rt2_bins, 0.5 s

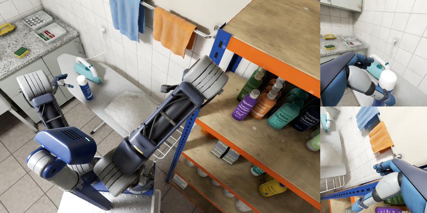R 362 -286 1603, 0 0 -100, 100 0 0, 81, tips 13 -10 103, 18 89 104, 3 90 105, -11 90 102. L 713 358 1153, 55 -66 -51, -79 -61 -5, 81, tips 13 10 103, 18 -89 104, 3 -89 105, -11 -90 102. Camera -32 -202 2106, 54 -1 -84, 7 -100 6

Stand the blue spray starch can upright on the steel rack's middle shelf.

0 128 128 128 128 128 128 0 128 128 128 128 128 128 128 128 128 128 128 128 145 138 52 108 123 145 0 128 128 128 128 128 128 128 128 128 128 128 128
